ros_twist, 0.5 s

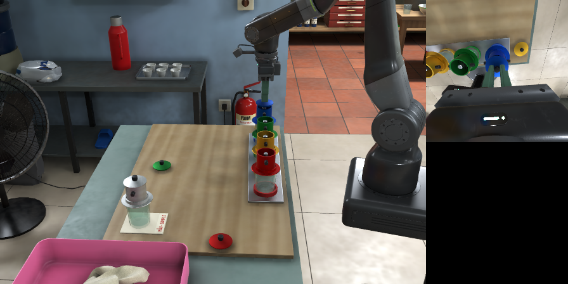R 456 -154 175, 0 0 -100, 25 -97 0, 13. Base. Camera 151 1195 748, 30 -83 -47, -95 -33 -2

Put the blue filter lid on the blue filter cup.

twist: {linear: {x: 0.000, y: 0.001, z: -0.020}, angular: {x: 0.00, y: 0.00, z: 0.00}}
gripper: {position: 0.028}
cmd_vel: {linear: {x: 0.000, y: 0.000}, angular: {z: 0.000}}
